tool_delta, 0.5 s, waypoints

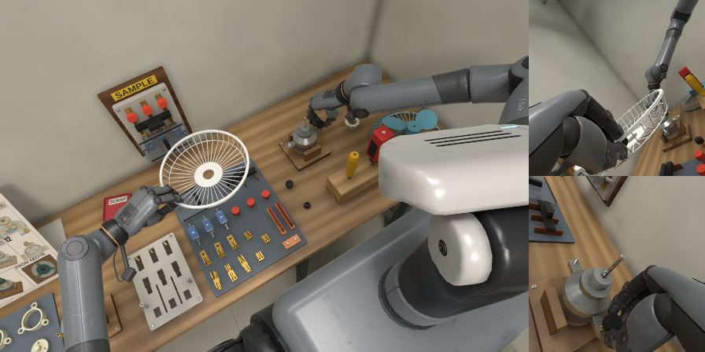R 106 827 660, 1 100 0, -90 1 44, 14, tips 15 31 123, 25 64 124, 6 59 124, -14 43 57. L -277 698 339, 43 73 53, -47 69 -56, 0, tips 17 -42 123, 24 -54 124, 6 -51 124, -14 -43 57. Base. Camera 928, -8 87 50, 100 9 0

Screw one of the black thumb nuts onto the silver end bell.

R501501490500500501507t500496500i500504500m500504500r500500500 L500500500500500500501t509454468i497532478m501527480r500500500 B500500500
